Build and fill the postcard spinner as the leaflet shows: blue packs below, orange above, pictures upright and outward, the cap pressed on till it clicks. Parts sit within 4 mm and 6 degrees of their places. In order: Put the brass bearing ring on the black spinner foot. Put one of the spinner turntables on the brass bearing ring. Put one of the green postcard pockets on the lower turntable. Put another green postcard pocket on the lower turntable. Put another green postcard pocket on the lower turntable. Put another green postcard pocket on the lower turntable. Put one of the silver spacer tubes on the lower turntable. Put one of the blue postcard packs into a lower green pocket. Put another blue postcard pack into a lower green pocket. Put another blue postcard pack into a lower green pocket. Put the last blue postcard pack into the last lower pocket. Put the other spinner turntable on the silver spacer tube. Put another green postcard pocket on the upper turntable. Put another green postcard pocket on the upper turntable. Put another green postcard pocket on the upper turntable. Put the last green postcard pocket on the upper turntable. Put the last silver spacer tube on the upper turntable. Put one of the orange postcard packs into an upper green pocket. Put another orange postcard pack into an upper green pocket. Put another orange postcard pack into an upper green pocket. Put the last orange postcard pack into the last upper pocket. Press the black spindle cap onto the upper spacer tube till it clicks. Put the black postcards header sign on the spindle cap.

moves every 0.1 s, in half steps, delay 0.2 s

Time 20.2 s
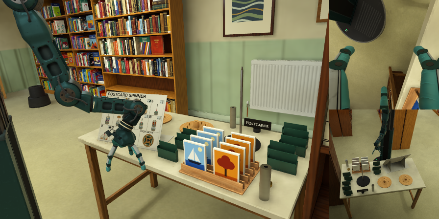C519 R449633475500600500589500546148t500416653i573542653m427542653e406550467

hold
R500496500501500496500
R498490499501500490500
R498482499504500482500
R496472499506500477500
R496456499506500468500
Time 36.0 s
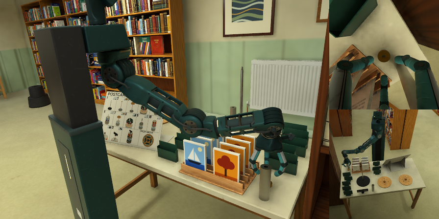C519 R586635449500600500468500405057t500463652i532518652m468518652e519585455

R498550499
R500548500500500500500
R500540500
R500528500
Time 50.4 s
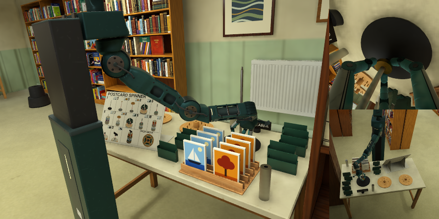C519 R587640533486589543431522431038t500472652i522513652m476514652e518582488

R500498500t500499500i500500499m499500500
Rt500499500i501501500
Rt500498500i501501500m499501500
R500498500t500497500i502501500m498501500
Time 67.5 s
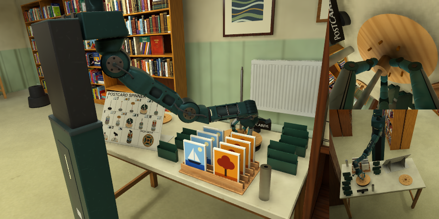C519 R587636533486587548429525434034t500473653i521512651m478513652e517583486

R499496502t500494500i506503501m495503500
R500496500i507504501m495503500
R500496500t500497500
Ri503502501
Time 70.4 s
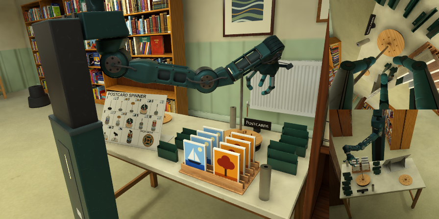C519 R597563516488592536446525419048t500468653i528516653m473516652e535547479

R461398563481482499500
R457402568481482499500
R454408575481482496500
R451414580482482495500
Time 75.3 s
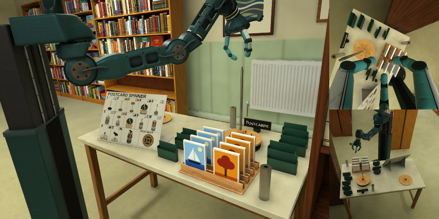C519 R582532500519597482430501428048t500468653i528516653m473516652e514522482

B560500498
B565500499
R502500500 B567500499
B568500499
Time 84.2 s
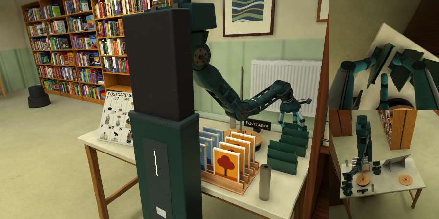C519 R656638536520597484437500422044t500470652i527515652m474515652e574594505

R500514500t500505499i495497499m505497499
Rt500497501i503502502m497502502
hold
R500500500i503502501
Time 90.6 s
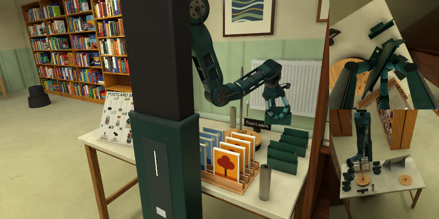C519 R616612512521597487497487401016t500476652i511506650m490506651e544571488

R400544493517444500500i499490497m508486493
R418540508521454499500i499490497m508486493
R443538517521466499500i499490497m508486493
R469534514514480500500i499490497m508486493
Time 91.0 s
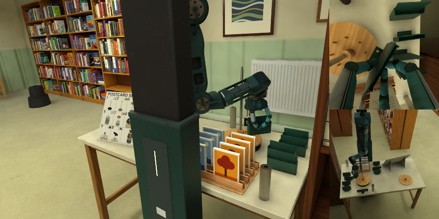C519 R596621512523597508534500406016t500476652i511506649m490506651e525573483

R486526508506492500500i499490497m508486493
R496514504501498501500i499490497m508486493
Ri499490497m508486493
Ri499490498m508486493
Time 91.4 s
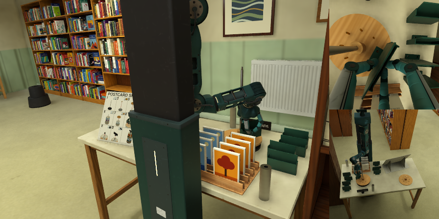C519 R594625514523596514540504408016t500476652i511506649m490506651e522573482

Ri499490498m508486493
R500500500i499490498m508486493
R499506501i499490497m508486493
R500510503499502499500i499490497m508486493
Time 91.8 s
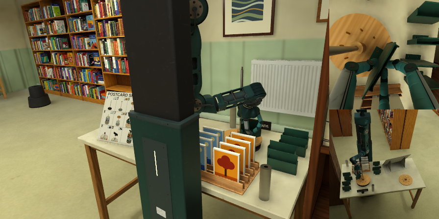C519 R594625514522596514540504408016t500476652i511506650m490506651e522573482

R500510503i499490497m508486493
R499510501i499490497m508486493
R500510500i499490497m508486493
R500512500i499490497m508486493
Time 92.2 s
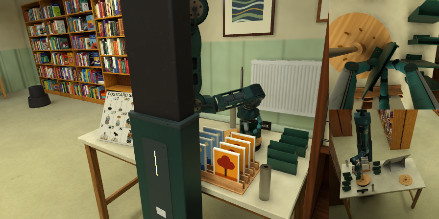C519 R594628515523596513539503408016t500476652i511506649m490506651e522573482

R500512500i499490497m508486493
R500510500i499490497m508486493
R500510500i499490497m508486493
R500510500i499490497m508486493
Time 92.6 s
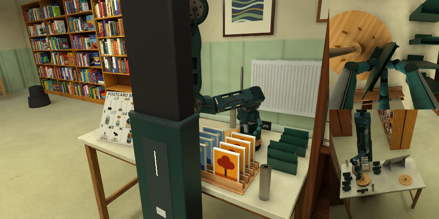C519 R594630515523596513539503408016t500476652i511506649m490506651e522573482

R500508500i499490498m508486493
R500504500i499490498m508486493
Ri499490498m508486493
Ri499489497m508486493
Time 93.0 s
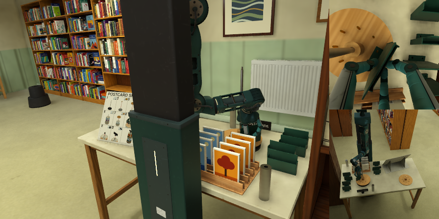C519 R594632515523596513539503408016t500476652i511507650m490506651e522573482

Ri499489497m508486493
Rt500512495i498495498m506493496
Rt500502499i500499500m501499499
R500500500t500499500i501500500m499500500
Rt500499500i502501500m499501500
Rt500499500i502501500m498501500
Rt500498499i503502500m497502500
Rt500493500i511506502m489506501
Rt500489500i515509502m481511500
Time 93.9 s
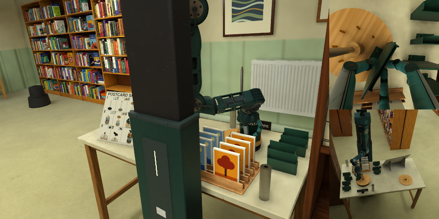C519 R594632515523596513539503408020t500473652i513507650m488507651e522573482

Rt500492501i512507502m486508501
Rt500498500
R500492500t500503500m498501501
R500478500t500504500i501501501
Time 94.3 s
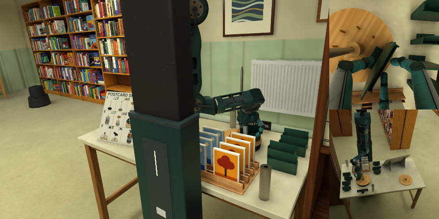C519 R594632515523596513539503408048t500463652i526515652m473516652e522573482

R500460500
R500440500
R501428499
R504426499499502499500
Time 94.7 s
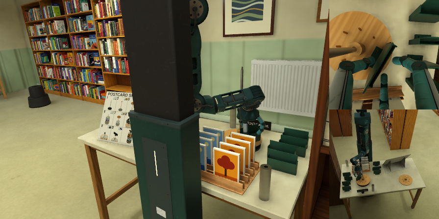C519 R594624515523596513539503408048t500467652i528516653m472516653e522573482

R517436492497506497500
R541452482493516493500
R568466472490530490500
R589474471489544489500
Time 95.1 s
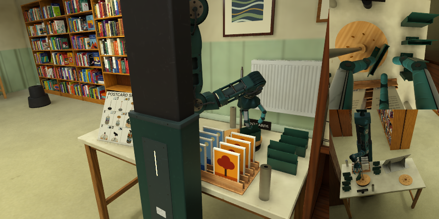C519 R596611513525596511536501407048t500468652i528516653m472516653e525573483

R600480476492556491500
R602490492497562494500
R600502510501564499500
R605512526506564500500
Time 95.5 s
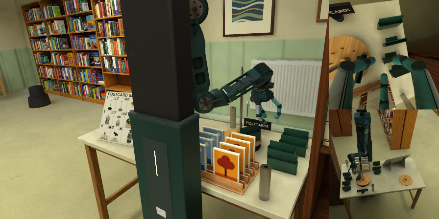C519 R615606507532595495502493400048t500468652i528516653m472516653e537572485

R606518536508562500500
R605524543511560500500
R589532541510552501500
R561544533507538501500
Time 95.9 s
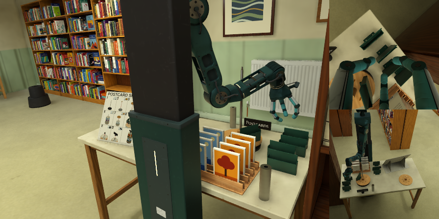C519 R637609512526595485458497409048t500468652i528516653m472516653e554568490

R531548520504524501500
R511542509
R500528503
R499514501
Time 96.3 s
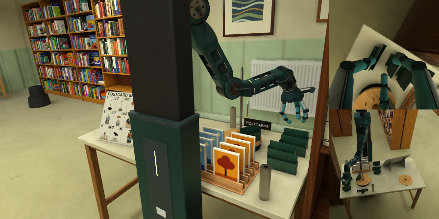C519 R648619518520597483436499423048t500468652i528516653m472516653e563563495

hold
R500502500
hold
R499506501
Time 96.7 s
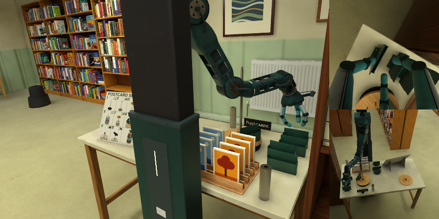C519 R648620518520597483437500423048t500468652i528516653m472516653e562564494

R496518504
R497536506501500501500
R499554504
R500562500
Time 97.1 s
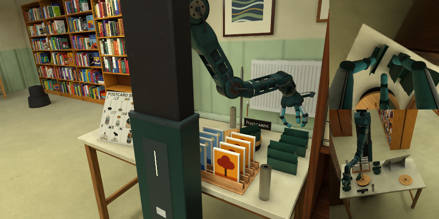C519 R648624519520597484437500423048t500468652i528516653m472516653e562563495

R500562500
R500552500i499499500m501499500
R499540501t500504499i494496498m506496498
R499526501t500501500i498499500m502499500
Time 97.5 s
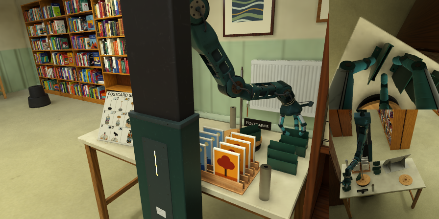C519 R648637519519597484436500423048t500468652i528516653m472516653e565562496

R500516500t500503499i496498499m504498499
R500510500t500507498i492495497m508495497
Rt500500501i499500500m501500500
Rt500503500i496498499m504498499
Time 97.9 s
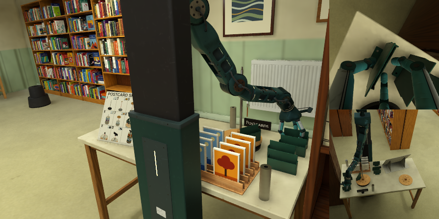C519 R648641519520597484437500423037t500471651i523513651m477513651e567561496

R500500500t500497501i505503502m495503502
hold
Rt500503501i499499502m501499502
R500502500i497498501m503498501
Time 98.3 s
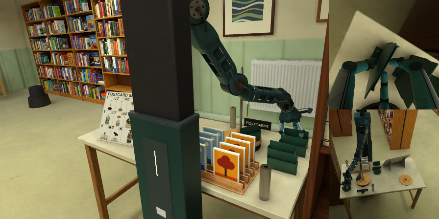C519 R648641519520597484437500423036t500472652i522513651m478513651e567561496

hold
Rt500505500i495497500m505497500
Rt500506500i495497500m505497500
Rt500506500i495497500m505497500
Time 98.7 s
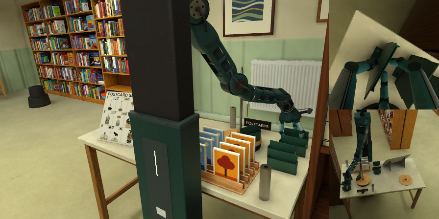C519 R648642519520597484437500423031t500475653i520512653m480512653e567561496

Rt500500499i499499499m506497499
Rm506496499
Rm507496499
Rt500505498i496498498m504498498
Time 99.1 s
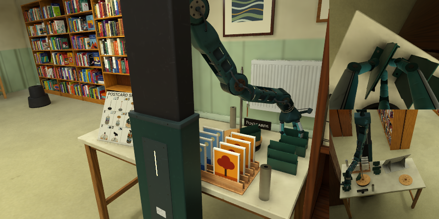C519 R648642519520597484437500423025t500477653i518510653m483510653e567561496

Rt500512496i489493495m509494494
Rt500518493i482490491m515491490
Rt500519492i482490490m518489489
R500494500i485491491m516490490
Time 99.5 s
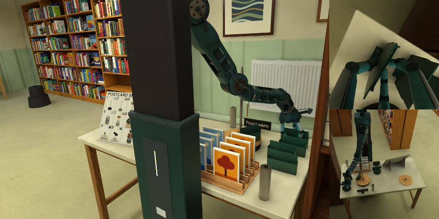C519 R648642519520597484437500423020t500477653i514508651m486508652e567561496

R500482500t500518492i487492492m514491491
R503460500499500499500i489492493m512491492
R507434499496498496500i489492493m512491492
R513410496492492489500i489492493m512491492
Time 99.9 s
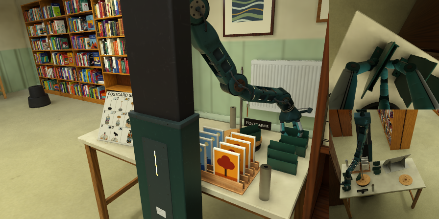C519 R648638519520597484437500423016t500476653i511506650m489506651e565562496

R521394490483484480500i490491493m511490492
R527384487476480473500i490491493m511490492
R525378486472478469500i490491493m511490492
R518376487469476469500i490490493m510489492
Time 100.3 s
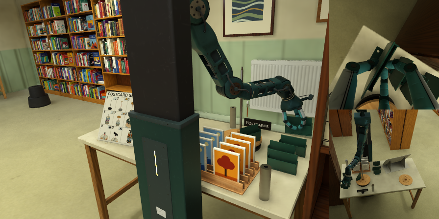C519 R652619517532592478443500418016t500476653i511506650m489506651e560565495

R510378490466474469500i491490494m510489493
R504378493463472466500i491490494m510489493
R494378497461470466500i491489494m509488493
R487378504459466467500t500519491i491489493m509488493
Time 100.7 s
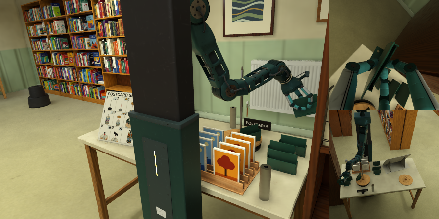C519 R656590515560572466460490409016t500476653i511506650m489506651e556567495

R482384513455464469500i492489493m509488493
R474392523453462470500i492489493m508488493
R470402530452460472500i492489493m508488493
R466414537452458472500i492489493m508487493
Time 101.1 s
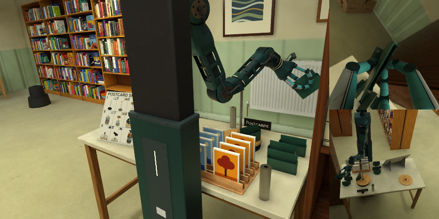C519 R653567516581548465478470407016t500476653i511506650m489506651e551568496

R463422545453456473500t500520491i493488493m507487493
R460430551453456473500i493488494m507487494
R457438556453456473500i493488494m507487494
R455448562455456474500i493488494m506487494
